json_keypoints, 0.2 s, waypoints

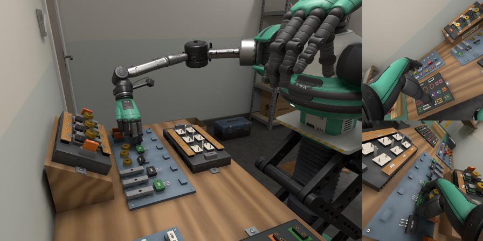R 600 -227 26, 0 1 -100, 1 100 1, 32, tips 15 23 124, 23 70 126, 7 70 125, -10 40 60, -21 39 54. L 432 243 319, 0 0 -100, -100 0 0, 96, tips 15 12 123, 21 -106 124, 4 -106 125, -13 -107 122, -28 -104 102. Base. Camera 736 500 387, -36 -85 -38, -92 39 0
{"right": {"points": [600.2, -228.4, 146.4, 600.2, -253.1, 26.2, 600.5, -201.2, 26.7], "thumb": [15.2, 22.9, 124.4], "index": [23.5, 69.8, 125.6], "middle": [6.7, 70.0, 125.0], "ring": [-9.7, 40.0, 60.3], "little": [-20.7, 39.1, 54.1]}, "left": {"points": [431.6, 242.6, 439.0, 373.5, 242.5, 319.0, 489.5, 242.5, 318.9], "thumb": [15.1, 12.0, 123.1], "index": [21.1, -105.7, 124.2], "middle": [4.0, -106.2, 125.3], "ring": [-12.5, -106.9, 121.6], "little": [-28.1, -104.4, 102.2]}, "base": [0.0, 0.0, 0.000]}

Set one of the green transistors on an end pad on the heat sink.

{"right": {"points": [599.4, -228.3, 161.2, 599.4, -245.5, 41.0, 599.6, -208.4, 41.4], "thumb": [16.1, 34.5, 122.2], "index": [23.1, 63.9, 124.4], "middle": [6.4, 64.7, 123.7], "ring": [-10.1, 40.5, 57.6], "little": [-20.4, 39.0, 52.8]}, "left": {"points": [431.6, 242.5, 439.0, 373.5, 242.4, 319.0, 489.5, 242.5, 318.9]}}
